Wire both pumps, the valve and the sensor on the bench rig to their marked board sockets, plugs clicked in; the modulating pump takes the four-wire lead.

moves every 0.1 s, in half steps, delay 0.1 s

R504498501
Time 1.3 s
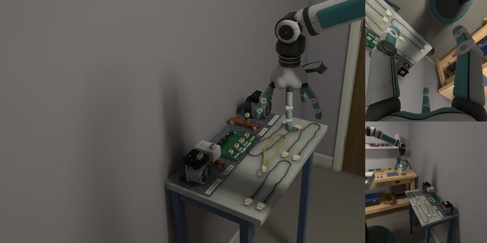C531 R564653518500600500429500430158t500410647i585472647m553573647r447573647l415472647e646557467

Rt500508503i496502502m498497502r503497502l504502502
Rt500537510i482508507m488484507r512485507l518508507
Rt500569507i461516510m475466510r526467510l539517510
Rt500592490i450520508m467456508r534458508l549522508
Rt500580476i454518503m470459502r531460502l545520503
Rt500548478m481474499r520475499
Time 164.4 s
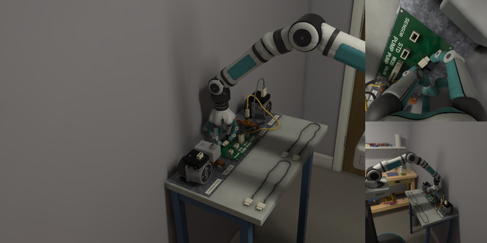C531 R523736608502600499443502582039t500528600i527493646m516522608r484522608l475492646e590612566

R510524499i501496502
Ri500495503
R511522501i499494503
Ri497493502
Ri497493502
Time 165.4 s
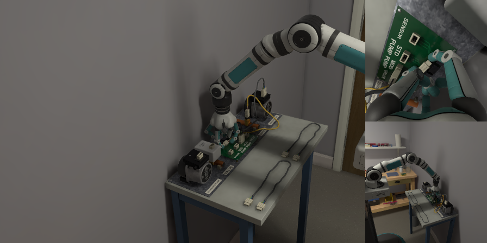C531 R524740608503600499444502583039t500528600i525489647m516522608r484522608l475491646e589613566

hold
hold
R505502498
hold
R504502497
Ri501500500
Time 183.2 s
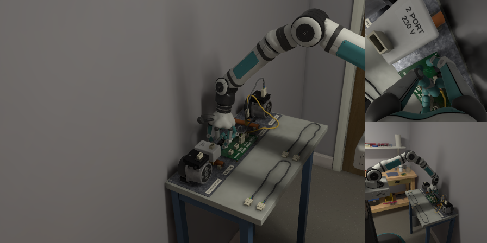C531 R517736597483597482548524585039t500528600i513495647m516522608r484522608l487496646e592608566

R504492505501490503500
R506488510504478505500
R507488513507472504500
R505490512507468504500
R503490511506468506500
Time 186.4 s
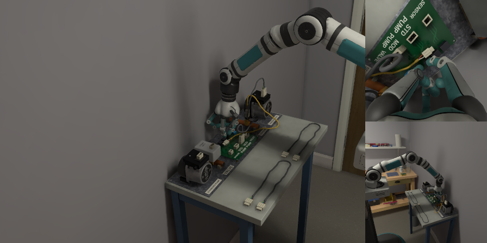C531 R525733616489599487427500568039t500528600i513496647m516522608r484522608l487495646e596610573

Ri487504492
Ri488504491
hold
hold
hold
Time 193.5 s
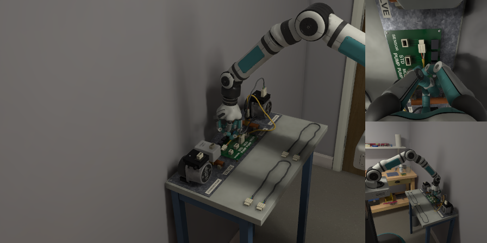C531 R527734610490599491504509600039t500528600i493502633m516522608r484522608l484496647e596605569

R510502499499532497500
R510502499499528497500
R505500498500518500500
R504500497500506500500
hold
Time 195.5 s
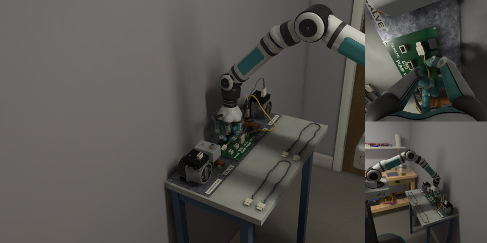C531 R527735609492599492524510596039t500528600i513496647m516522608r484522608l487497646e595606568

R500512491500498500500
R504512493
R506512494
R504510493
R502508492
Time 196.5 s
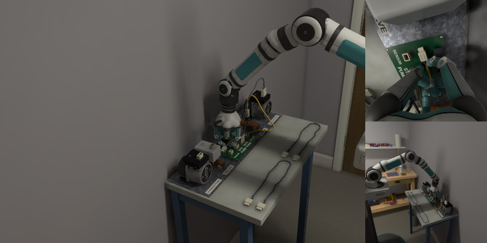C531 R525739604493599491520511597039t500528600i513496647m516522608r484522608l487496646e592608567

R488500477
R488498480499498502500i501498500
R487498481496498503500
R488498484495502502500i500500501l499499501
R490498490495506502500i500501500
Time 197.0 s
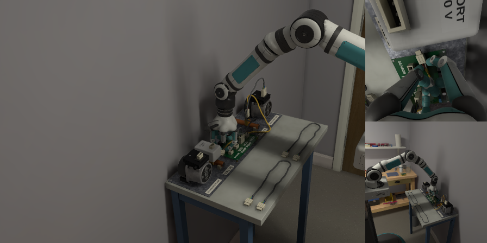C531 R521739598492599490518511598039t500528600i514495646m516522608r484522608l487496646e590609564

R493500496495512502500l498499501
R495500502492518502500
R493500505491524504500l500499500
R493500505491526504500
R495502504491528504500l501498500
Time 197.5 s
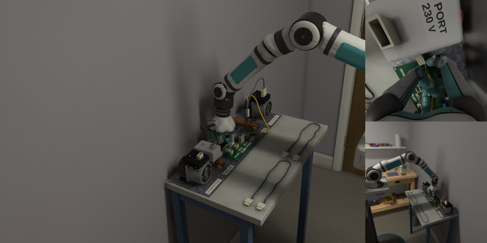C531 R518740597489598485531518593039t500528600i514495646m516522608r484522608l486496647e590611565

R496502503490526506500l502499499
R500502500492522507500
R502502501494516503500
Rl499500501
Rl498501502
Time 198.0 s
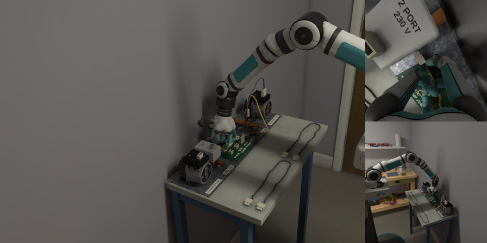C531 R517740597482596480550527583039t500528600i514495647m516522608r484522608l488495646e591611567

Rl497502503
Rl496502503
Rl495502503
Rl493502502
Rl492502502
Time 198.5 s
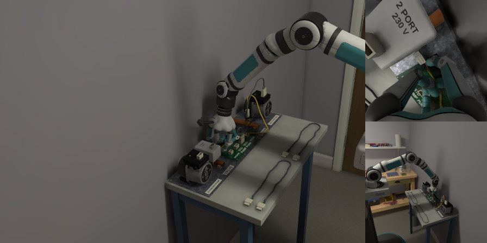C531 R516740597482596480550527582039t500528600i514496646m516522608r484522608l488496647e591611567

Rl491502501
R504502497500500500500
R504500497497502496500l492501501
R503500499495502493500l493500502
R503500499497502494500l497498503
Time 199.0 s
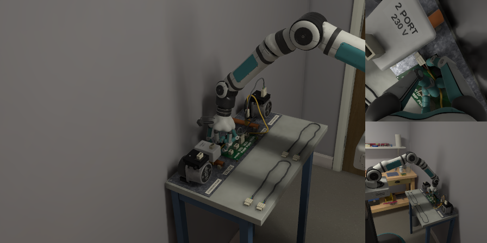C531 R516740597482596479551527581039t500528600i514496646m516522608r484522608l484497646e591612567

Rl504497501
Rl508496500
Rl509495499
Ri499500500l509497499
Rl506500499
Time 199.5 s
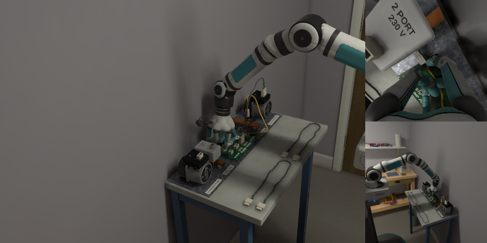C531 R517740597485596478553527580039t500528600i514496647m516522608r484522608l488493647e590613568

Ri498500500l502503498
Rl494506500
Ri498500500l490508500
Ri498499500
Rl493500501
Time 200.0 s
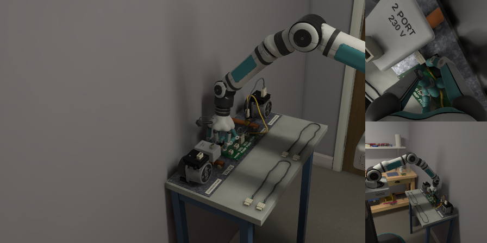C531 R516740597485596478553527581039t500528600i513496647m516522608r484522608l488498646e590613567

Ri501499501l495495502
Ri502500500l496491503
Ri495503499l509495500
Ri487505492l514502492
Rl507503499
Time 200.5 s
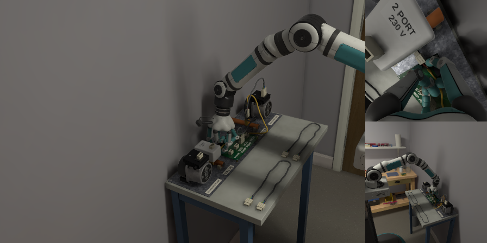C531 R517740597485596478553527581039t500528600i512496647m516522608r484522608l484493647e590613567

Rl512506492
Rl512506492
Rl512505492
Rl509503494
Rl507502496
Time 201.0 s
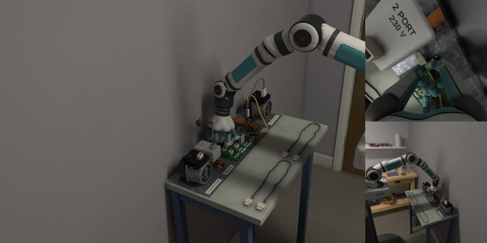C531 R517740597485596478553527581039t500528600i507500644m516522608r484522608l492498644e590613567

Ri491500495
Rl506501497
hold
hold
R501498498508502493500
R500496496519504487500
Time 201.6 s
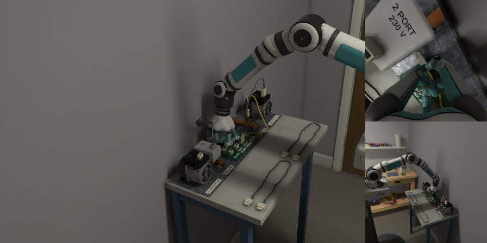C531 R517740597486597478553526581039t500528600i507500644m516522608r484522608l492498644e590613567

R498496495524504486500
R500496496522504485500
R501498498519502487500
R501498498515500490500
R501498498510500494500
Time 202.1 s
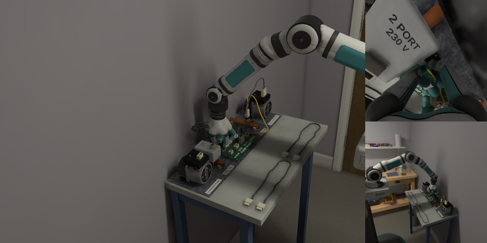C531 R516740597498600497557504582039t500528600i507500644m516522608r484522608l492498644e587612561

R503498499
Rt500499498
R503498499501500498500t500497500
Rt500496502
Rt500495502
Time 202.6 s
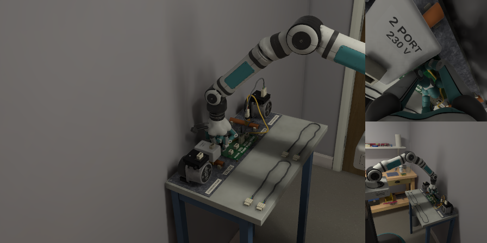C531 R516739597500600500557500582038t500527598i507500644m516522608r484522608l492498644e586612560

Rt500496501
Rt500498499
Rt500505503r503495502
Rt500507504
Rt500509501r503495502
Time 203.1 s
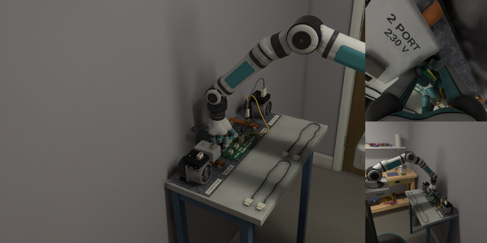C531 R516739597499600499557501582037t500527599i507500644m516522608r485520609l492499644e587612560

Rr504495502
Rt500500498r504495502
Rt500496501
Rt500495501r504495501
hold
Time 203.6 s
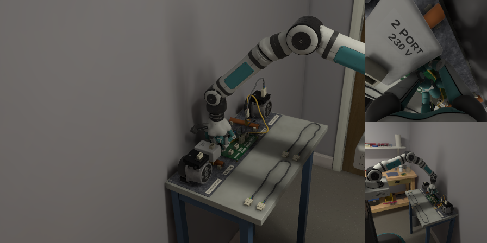C531 R516739596500600500557500582034t500531599i507500644m516522608r489514613l492499644e586612559

Rt500496501r504495501
Rt500496502r505495501
Rt500495502
Rt500496501r505495501
Rt500497500r505496501
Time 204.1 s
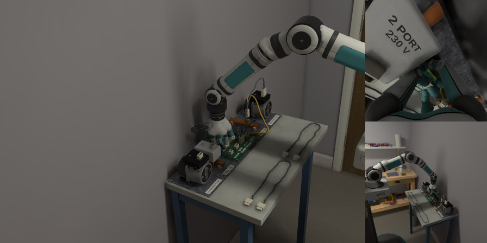C531 R517739597500600500557500582028t500526599i507500644m516522608r491510618l492499644e586612560

Rt500498498r505496501
R501498498
R503498499500498500500
R503498499499496502500
R504498500499496502500t500504503r503496501
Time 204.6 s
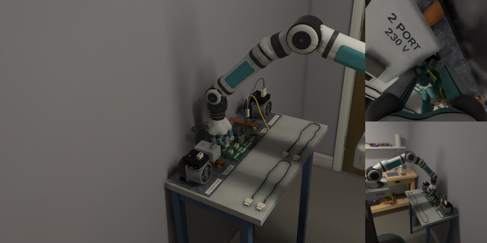C531 R517739597499600499556502583023t500524596i507500644m516522608r495506620l492499644e587612560

Rt500507503
Rt500508503r502497502
R502498501500500500500t500502502r501499503
Rt500499501r500501504
Rt500497500r504495500
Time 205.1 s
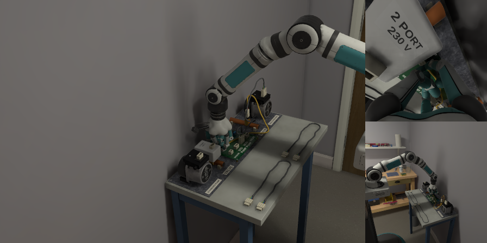C531 R517739597499600498555502583025t500531600i507500644m516522608r498503623l492499644e587611560

Rr496506507
Rr493509509
Rr493509509
Rr493509508
Rr493510507
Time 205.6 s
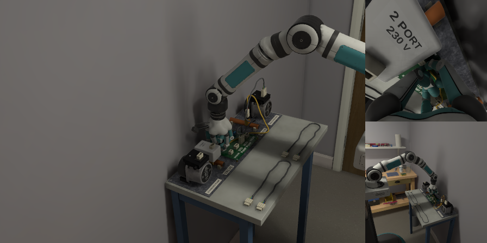C531 R517739597499600498555502583028t500528600i506500644m516522608r494509632l492498644e587611560

Rr492510507
Rr492510506
hold
hold
Rr504495501
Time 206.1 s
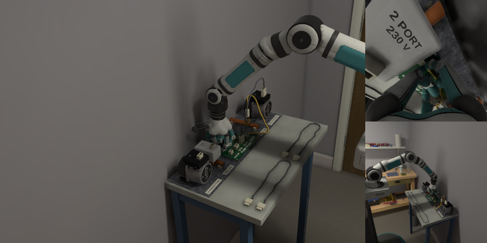C531 R517739597499600498555502583039t500528600i506500644m516522608r484522641l492498644e587611560

Rr504495501
Rr504495501
Rr504495501
Rr502497501
Rr501498502
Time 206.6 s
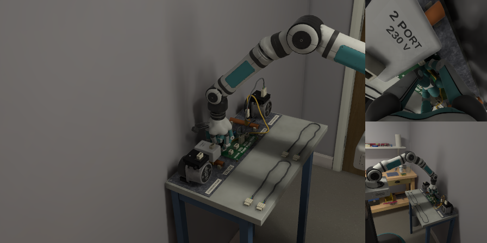C531 R517739597499600498555502583035t500528600i506500644m516522608r488517643l492498644e587611560

hold
hold
hold
Ri506498501r503496500l494498500
hold
Rr503497501l494498500
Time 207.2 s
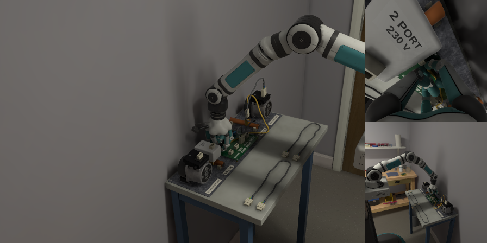C531 R517739597499600498555502583033t500528600i507499644m516522608r489515645l491498644e587611560

R503498499i506498500r501499502l494498500
Ri506498500l494498500
Ri504499500l494498500
Rl493498500
Ri501500501
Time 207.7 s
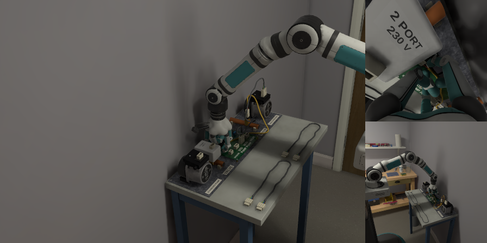C531 R517739597499600498555502583031t500528600i515496644m516522608r491513647l483495643e587611560

Rl497499500
hold
hold
Rr497503500
hold
hold
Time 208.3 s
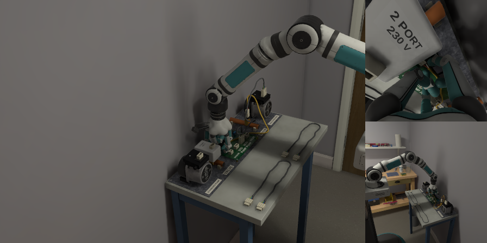C531 R517739597499600498555502583032t500528600i516496645m516522608r490513647l478494643e587611560

Ri499499501r499502500l500499502
Rl501499502
Ri499499501
Rl501500501
hold
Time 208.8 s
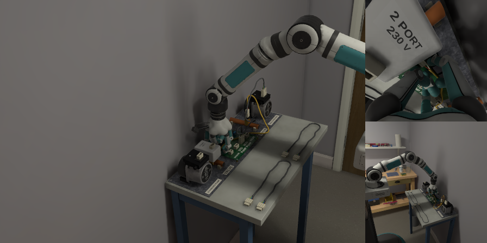C531 R517739597499600498555502583034t500528600i516495646m516522608r488516647l478493645e587611560

hold
Ri503498500r501498500l502501501
hold
hold
Rl501500500
hold
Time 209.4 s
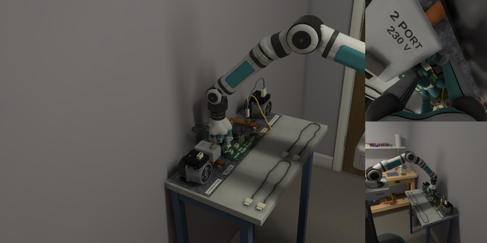C531 R517739597499600498555502583033t500528600i518494646m516522608r489515647l480494647e587611560

hold
hold
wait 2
Rr503497500
hold
hold
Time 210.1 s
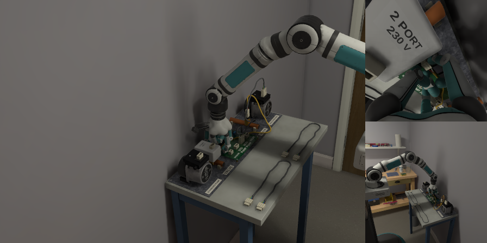C531 R517739597499600498555502583032t500528600i519493646m516522608r490514647l480494647e587611560

Rr503496499
Ri500501500r504494498
Ri500501501r504493497
Ri500502501r504494496
Ri499503500
Ri497503498r501500498
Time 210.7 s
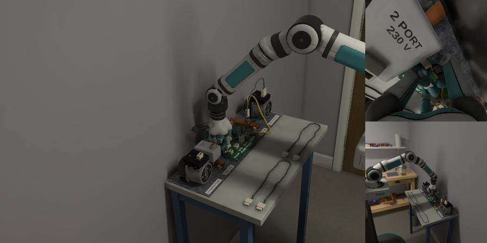C531 R517739597499600498555502583028t500528600i521493648m516522608r493509646l480494647e587611560

Ri495502497r500503499
Ri493501496r498507501
hold
hold
Ri504497502r501496501
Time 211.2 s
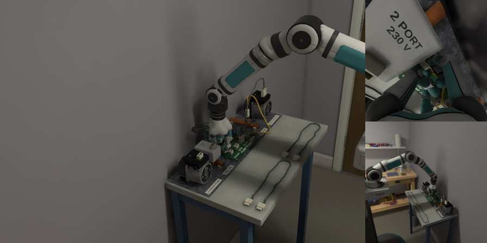C531 R517739597499600498555502583031t500528600i517495645m516522608r491514646l480494647e587611560

Ri504497502r502493500
Ri503498502r501493500
Ri498501499r500498499
Ri497502498r499503499
Rr498507500
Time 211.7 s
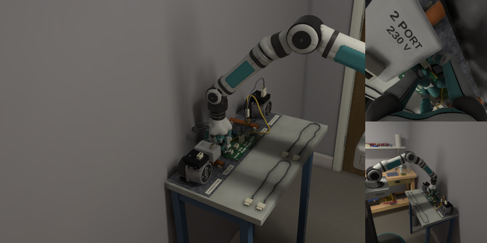C531 R517739597499600498555502583029t500528600i519493647m516522608r492509647l480494647e587611560

Ri497502498r499507500
hold
Ri499501500r500500501
Rr500498500
hold
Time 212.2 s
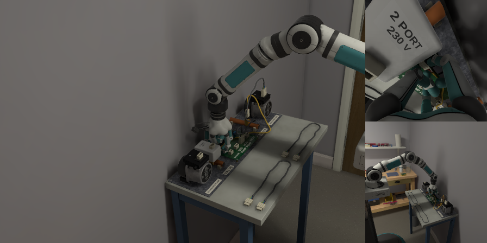C531 R517739597499600498555502583033t500528600i516496644m516522608r490516647l480494647e587611560

hold
hold
hold
R502500501
hold
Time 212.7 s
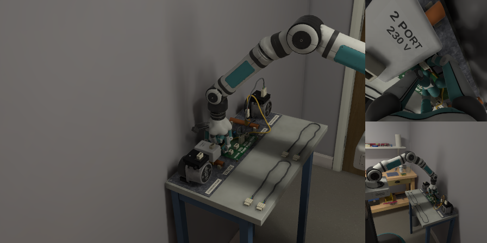C531 R517739597499600498555502583032t500528600i516496645m516522608r490514647l480494647e587611560

hold
Rr501498500
hold
Ri493501500l506502500
Ri487503492r500499500l513504493
Ri487503492l513504493
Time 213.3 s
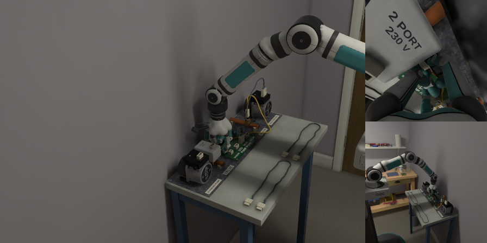C531 R517740597499600498555502583031t500528600i515496646m516522608r490513647l482494647e587612560

Ri488503492r501500499l513504492
Rl513503492
R504498500r502499499
Rr503498499
Rl513502493
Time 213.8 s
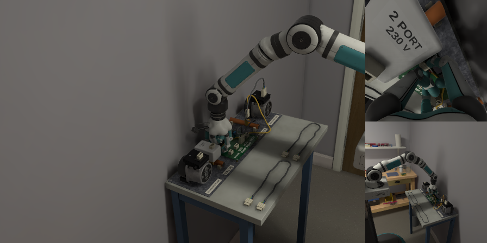C531 R517740597499600498555502583032t500528600i513497644m516522608r490514647l485496645e587612560

Rr503497499
hold
hold
Rr496505500
hold
Rr496505500
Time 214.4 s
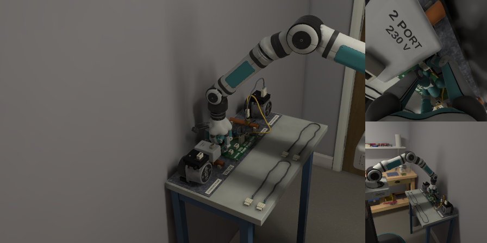C531 R517740597499600498555502583032t500528600i513497644m516522608r490514647l486496645e587612560

Rr496506500
Rr497504500
Rr499502500
hold
hold
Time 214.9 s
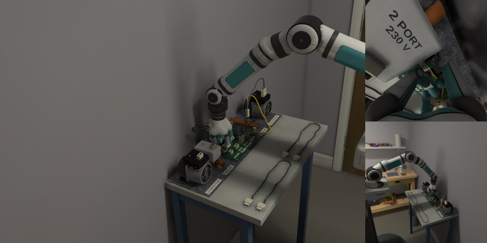C531 R517740597499600498555502583038t500528600i513498644m516522608r485521647l486497645e587612560

hold
R504488500502492505500
R506478501506484510500
R507478499508476514500
R508484498509472517500
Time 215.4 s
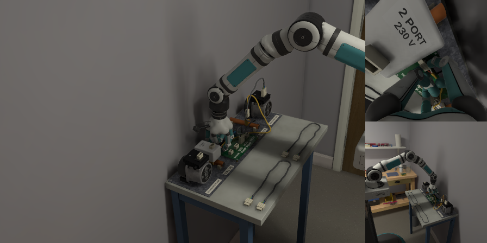C531 R517738597495600500550502586037t500528600i513498644m516522608r486521647l486497645e588608560

R507486499514470517500
R509486500515470518500
R510486499515470515500
R510486499515472513500
R510488499517472514500
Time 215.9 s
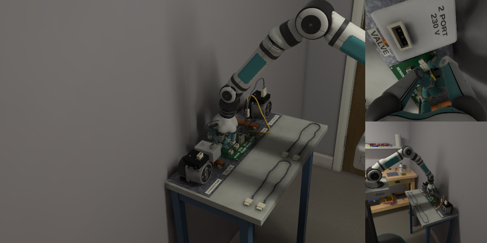C531 R518734597479597508524497597037t500528600i513499644m516522608r486521647l486496645e593598558

R510488499520472513500
R511488497521472512500
R511488497521472512500
R513490498522474510500
R513490498525474509500
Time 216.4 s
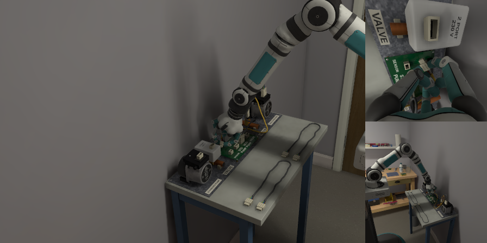C531 R520731597464591518499480598037t500528600i513499644m516522608r486521647l486495645e596592556

R511490497525474509500
R513490498526474507500
R514492499527476506500
R515492497527476506500
R514494496527476506500
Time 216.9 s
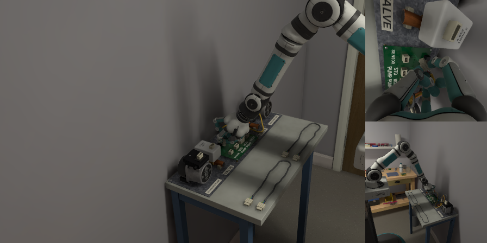C531 R522729596452583529478457588037t500528600i513500644m516522608r485521647l486495645e598589554

R514496496528478504500
R513502498529478502500
R510508499529478502500
R506510497531478501500
R504510497531480501500
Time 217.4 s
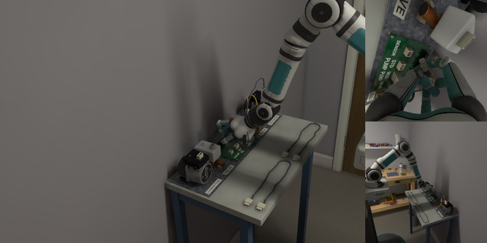C531 R525729596442572538463435567037t500528600i513500644m516522608r485520647l486495645e597590554

R501510498531482501500
R500512500530482500500
R499512502526484499500
R498512503521490500500
R499506502511494501500r503501501
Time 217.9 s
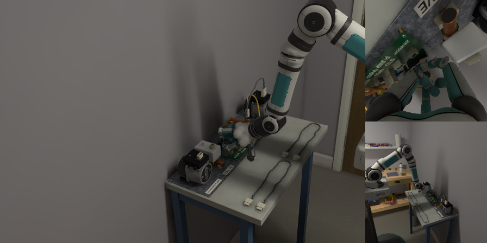C531 R524732596435560545453420539037t500528600i514500644m516522608r485520647l486495645e592597554

R500500500504498500500r504501501
Rr505502501
Rr506502500
hold
hold
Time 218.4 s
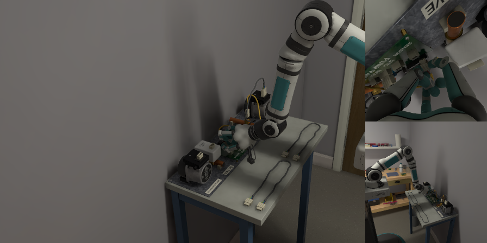C531 R524733596433558547453418533037t500528600i514500644m516522608r486521648l487495645e591599554

hold
hold
Rm497495502r498499498
Rr496500498
Rm497495502r495500499
